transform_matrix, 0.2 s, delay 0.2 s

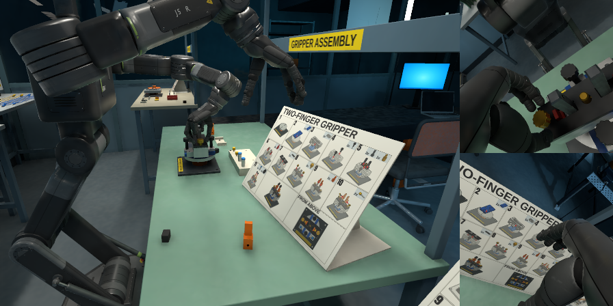R 511 -419 329, 0 0 -100, 100 0 0, 96, tips 15 -12 123, 21 106 124, 4 106 125, -13 107 122, -28 104 102. L 377 -65 133, 0 0 -100, 100 0 0, 33, tips 15 -22 124, 23 -70 125, 6 -69 125, -10 -41 60, -22 -40 55. Base. Camera 296 -995 429, 19 92 -35, 98 -20 0
right matrix: -0.001 1.000 0.001 0.511 1.000 0.001 0.001 -0.419 0.001 0.001 -1.000 0.329; gripper: 0.096; thumb: 0.015 -0.012 0.123; index: 0.021 0.106 0.124; middle: 0.004 0.106 0.125; ring: -0.013 0.107 0.122; little: -0.028 0.104 0.102
left matrix: -0.002 1.000 -0.003 0.377 1.000 0.002 0.002 -0.065 0.002 -0.003 -1.000 0.133; gripper: 0.033; thumb: 0.015 -0.022 0.124; index: 0.023 -0.070 0.125; middle: 0.006 -0.069 0.125; ring: -0.010 -0.041 0.060; little: -0.022 -0.040 0.055
base: 0.000 0.000 0.000

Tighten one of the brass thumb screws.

right matrix: 0.000 1.000 0.000 0.511 1.000 0.000 0.000 -0.420 0.000 0.000 -1.000 0.329
left matrix: -0.411 0.911 -0.004 0.377 0.911 0.411 0.004 -0.066 0.005 -0.002 -1.000 0.132; thumb: 0.015 -0.023 0.125; index: 0.023 -0.070 0.126; middle: 0.006 -0.070 0.125; ring: -0.010 -0.040 0.066; little: -0.022 -0.040 0.058
